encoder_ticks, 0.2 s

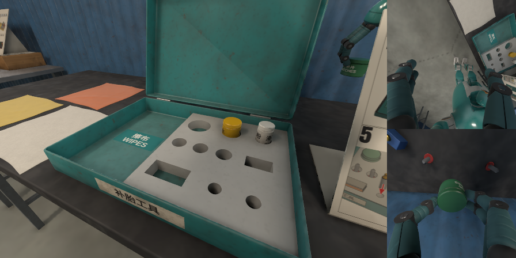R joints 97 107 -113 71 109 -61 -64, 367 -727 165, 18 -18 -97, 73 68 1, 48, tips 0 -32 145, 12 32 147, -12 32 146. L joints 131 60 -86 64 -61 115 -53, 474 233 484, 0 0 -100, 0 -100 0, 126, tips 0 75 145, 12 -74 147, -12 -74 147. Torso joints 483. Base. Head -31 32. Camera 185 -47 241, 73 -44 -52, -52 -85 0
3156,3265,765,2855,3286,1354,1319,48,0,-32,145,12,32,147,-12,32,146,3536,2728,1070,2776,1352,3356,1442,126,0,75,145,12,-74,147,-12,-74,147,483,0,0,2048,1690,2407

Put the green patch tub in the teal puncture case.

3199,3320,815,2927,3221,1277,1365,33,0,-15,140,12,17,144,-12,18,143,3536,2728,1070,2776,1352,3356,1442,126,0,75,145,12,-74,147,-12,-74,147,483,0,0,2048,1692,2406
